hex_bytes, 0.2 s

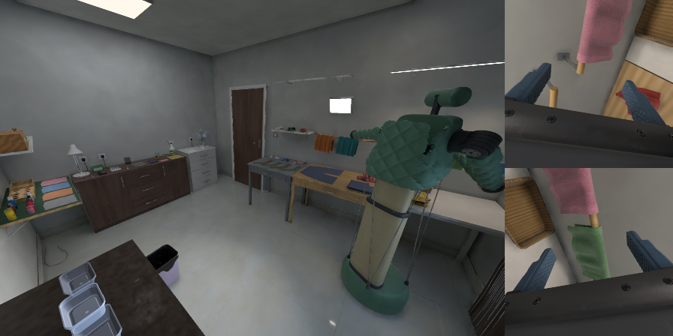R 1833 378 1653, 50 61 61, 39 -79 47, 101. L 1687 378 1775, 50 62 60, -40 78 -48, 101. Base. Camera 887, 0 34 94, 100 0 0

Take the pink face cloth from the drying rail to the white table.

8078017FE80080080015D7FA8007FE8008008001578597F3815
